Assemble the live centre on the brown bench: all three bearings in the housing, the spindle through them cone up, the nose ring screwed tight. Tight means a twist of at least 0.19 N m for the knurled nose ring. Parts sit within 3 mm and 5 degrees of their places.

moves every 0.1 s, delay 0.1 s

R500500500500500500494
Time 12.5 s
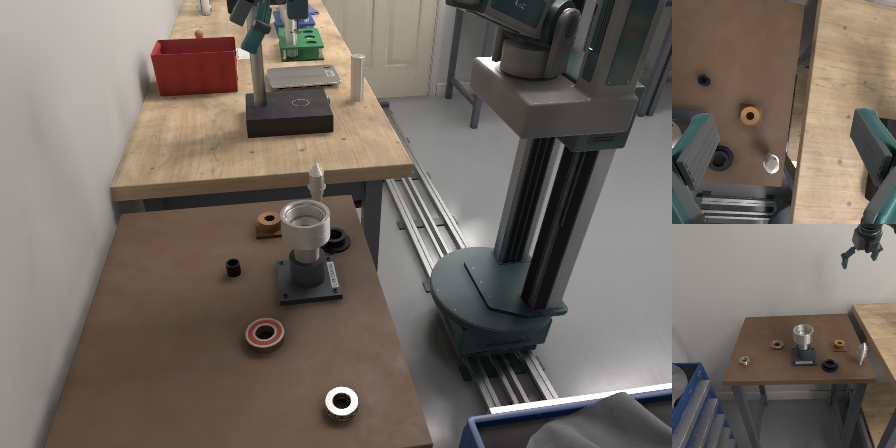C536 R461561469447585498469483594096e509522485

R499507496
R498518489500500500483
R496533480501499500500
R494545474501499500483
R493553471501499500500
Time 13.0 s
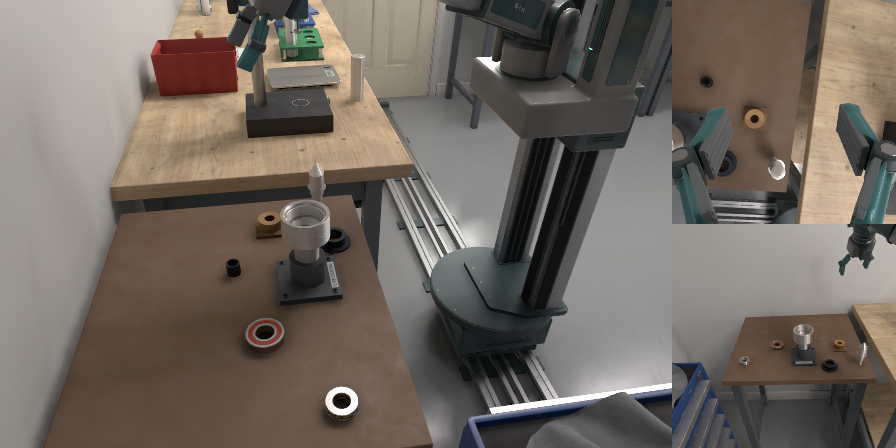C536 R460569464447585498469483593077e508527482

R493556470500499500479
R494556469500498499500
R495556470500498498489
R495556471501499493500
R495556471501499487500
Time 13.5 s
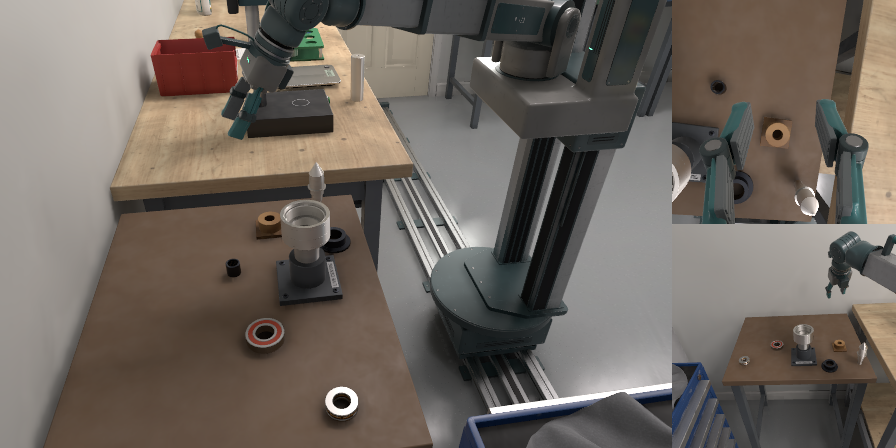C536 R457594450449586498467482593048e505548470

R496553473501499481500
R496549475501498479500
R497546476501498478500
R497545477501499477500
R497546476501499478500
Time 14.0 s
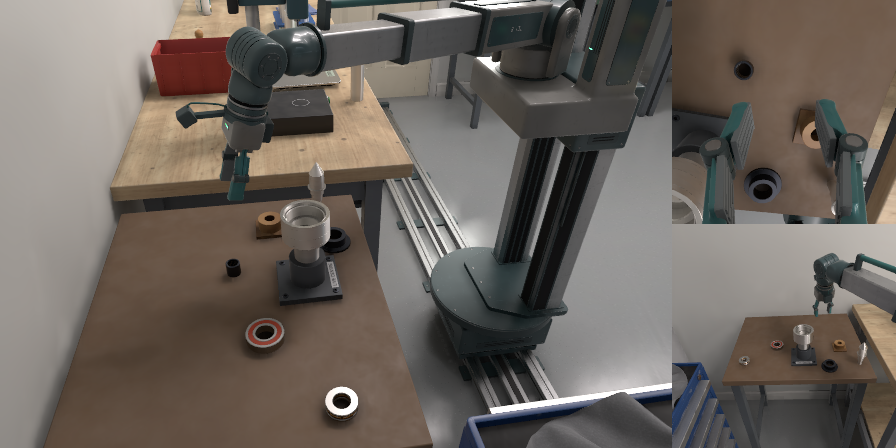C536 R455617438476597499461491592048e489563457

R496549476501499480500
R497545477501499485500
R497537482500499491500
R498523489
R499511495
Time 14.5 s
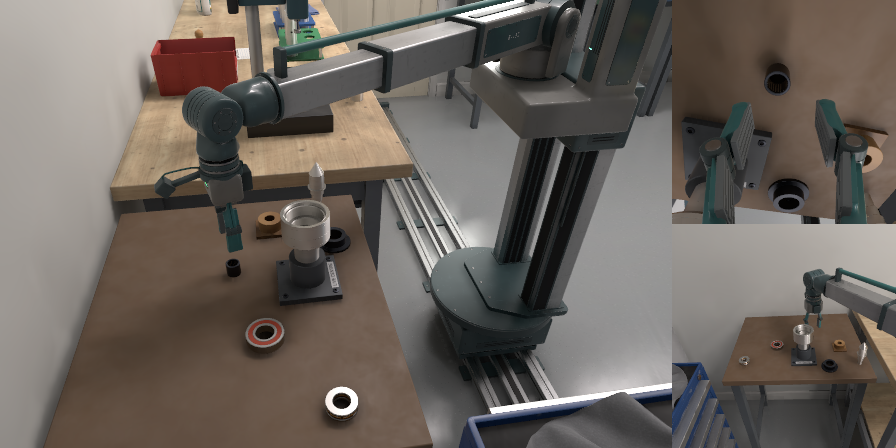C536 R454637429500600500459500591048e473579446

R500503498500500500500
hold
hold
R500502500
R500512499
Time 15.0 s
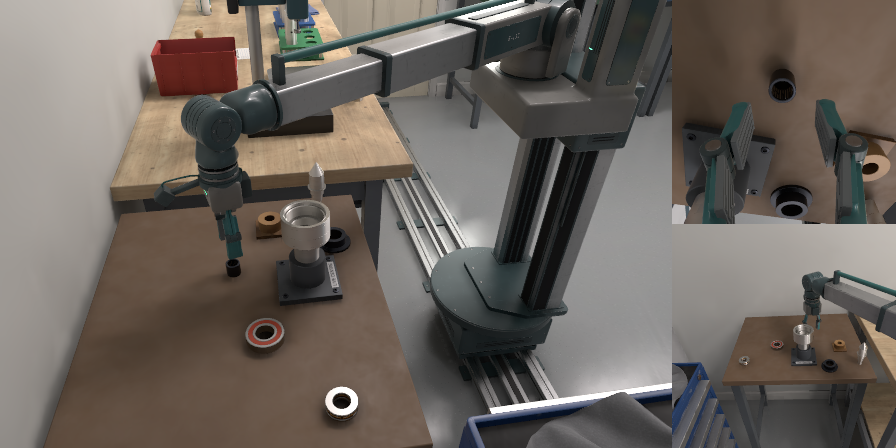C536 R453639428500600500458500591048e472582445

R499523498
R499527498
R500523499
R500513500
hold
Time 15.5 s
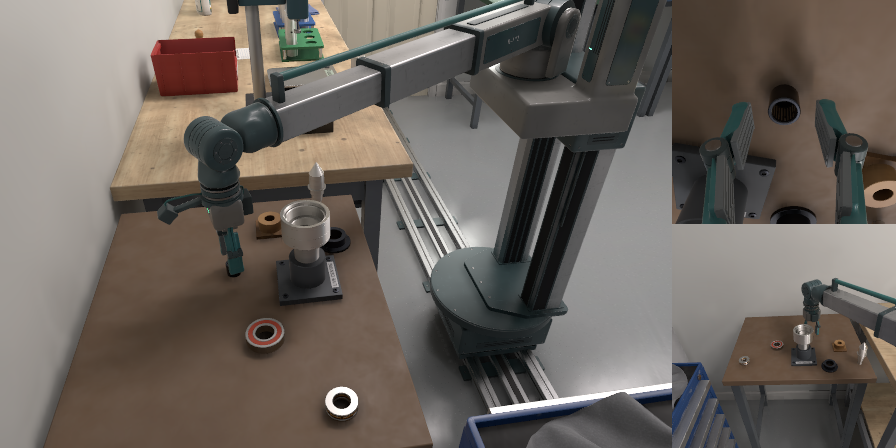C536 R453647427500600500458500591048e472589444

hold
hold
R500500500500500500473
hold
hold
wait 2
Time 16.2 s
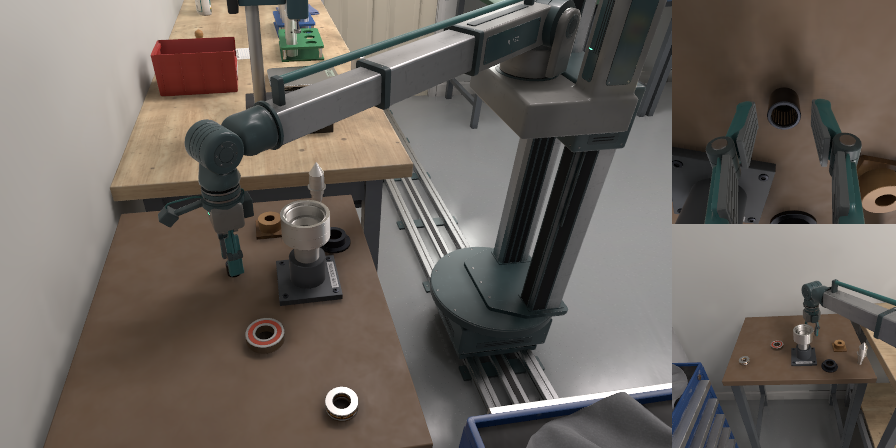C536 R453648427500600500458500591036e472590444

hold
hold
R500500500500500500494
hold
hold
hold
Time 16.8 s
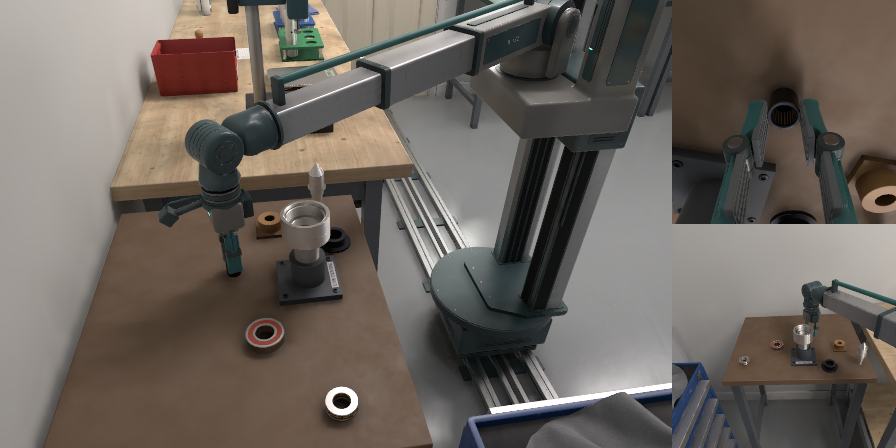C536 R453648427500600500458500591025e472590444

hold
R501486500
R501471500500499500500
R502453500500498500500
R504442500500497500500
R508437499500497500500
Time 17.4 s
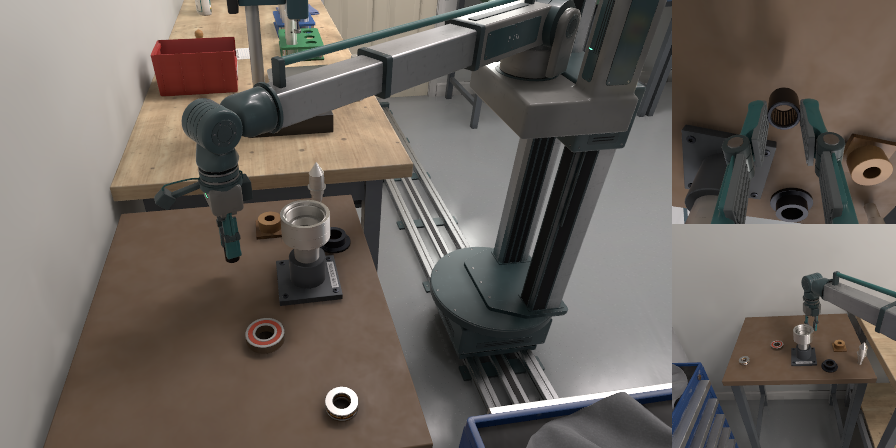C536 R454637427500600500457500590025e472583444

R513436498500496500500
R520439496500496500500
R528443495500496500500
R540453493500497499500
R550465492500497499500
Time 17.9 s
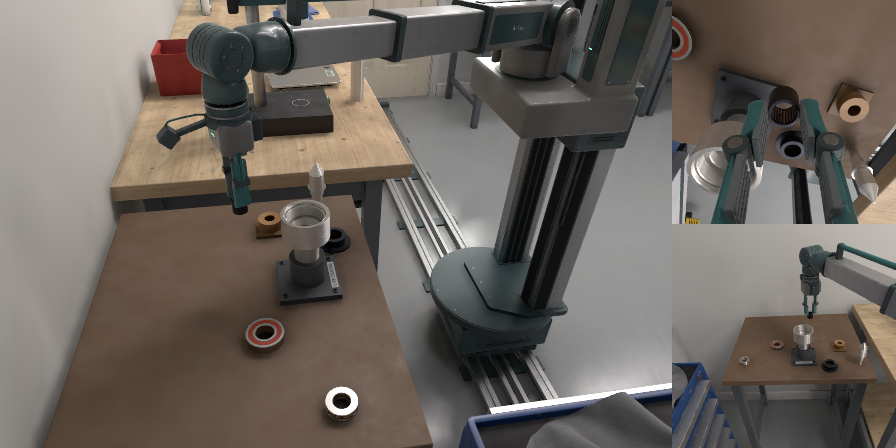C536 R462609426500600500452500588020e479558443

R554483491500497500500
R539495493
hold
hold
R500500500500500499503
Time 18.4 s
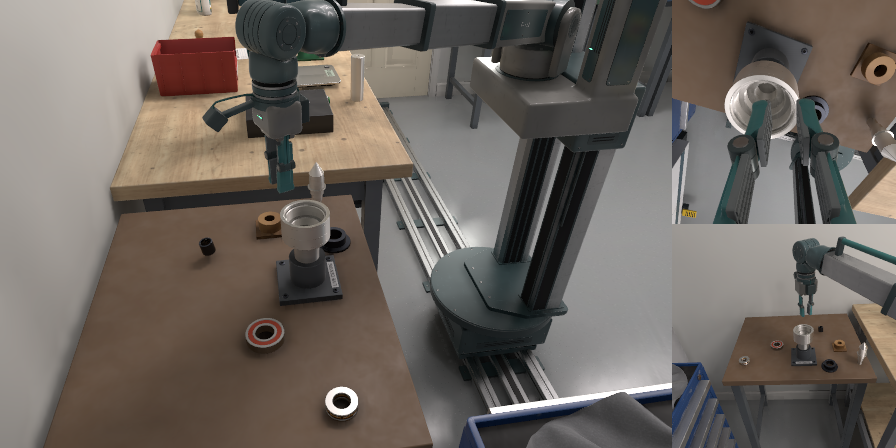C536 R479603423499600500449500586019e496550441

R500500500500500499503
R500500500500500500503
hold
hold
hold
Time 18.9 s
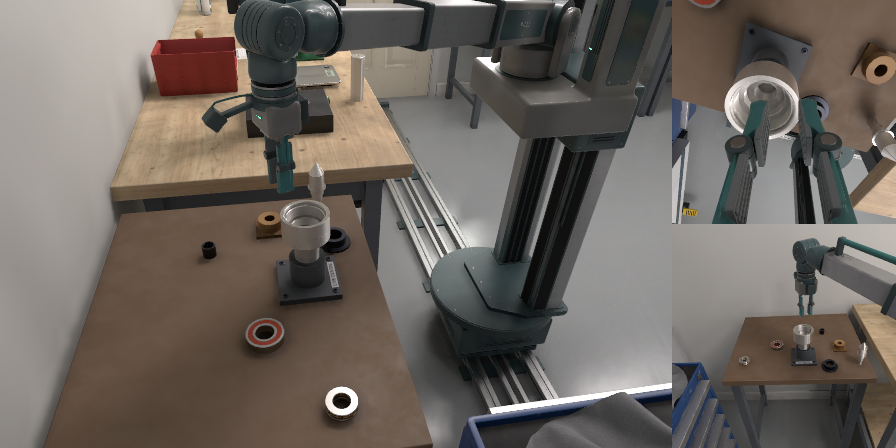C536 R479603423500600500449500586022e496550441

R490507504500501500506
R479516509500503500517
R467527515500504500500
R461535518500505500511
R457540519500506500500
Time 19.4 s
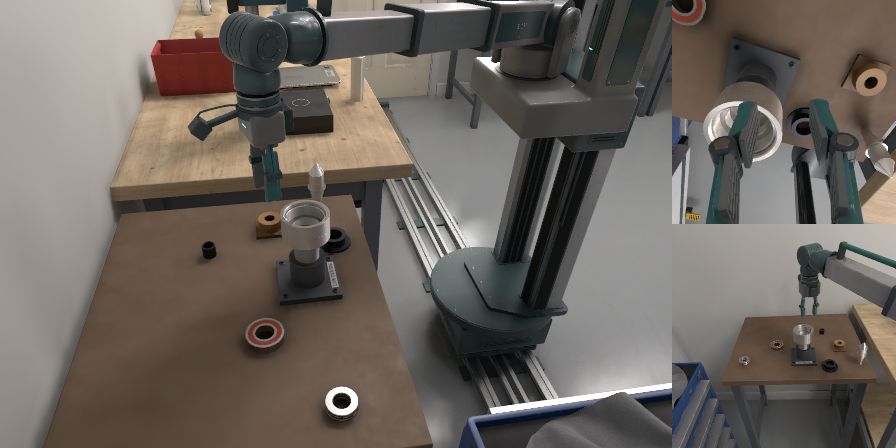C536 R471609427500600500452500588041e490554443

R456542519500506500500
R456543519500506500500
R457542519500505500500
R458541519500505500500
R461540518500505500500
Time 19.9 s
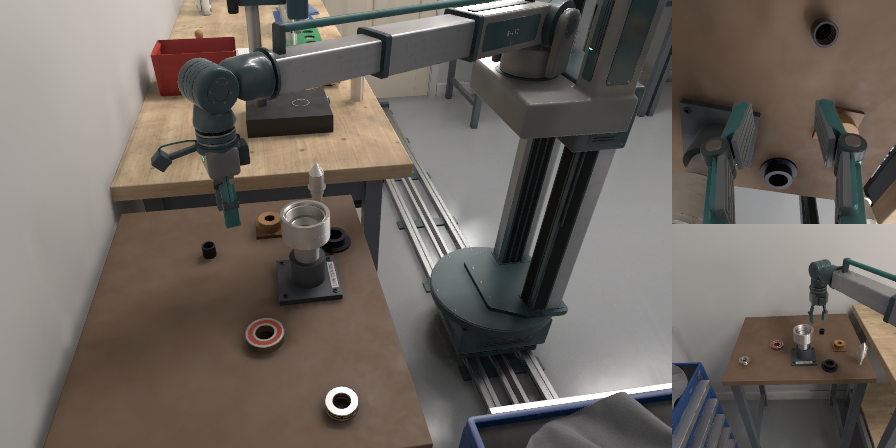C536 R451628435500600500460500592047e472571451

R468533514500505501500
R477525510
R488514506500502501500
R495506503500501500500
hold
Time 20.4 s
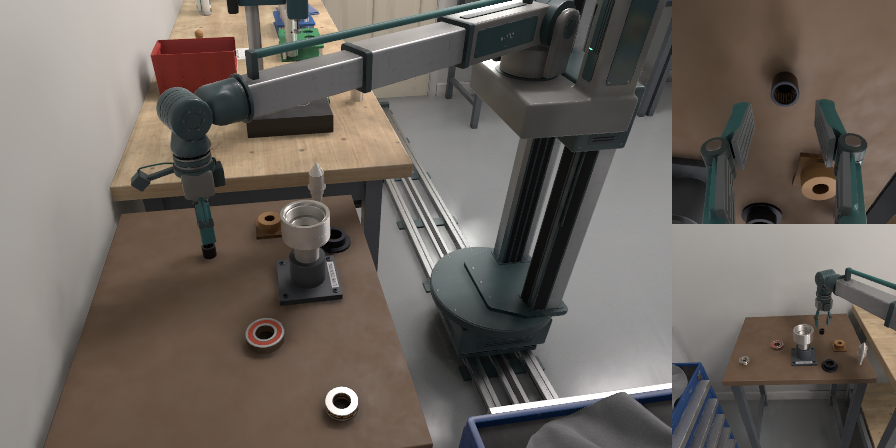C536 R440641441500600500466500594047e460583456

R500500500
hold
R500502499
R500509499
R499517499
R499519500
R500516500
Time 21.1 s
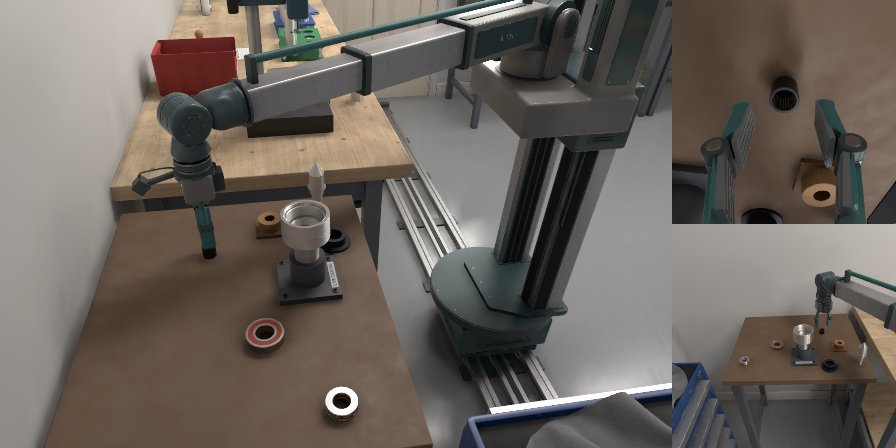C536 R440644440500600500466500594047e459586456

R500510500
hold
hold
R500500500500500500474
hold
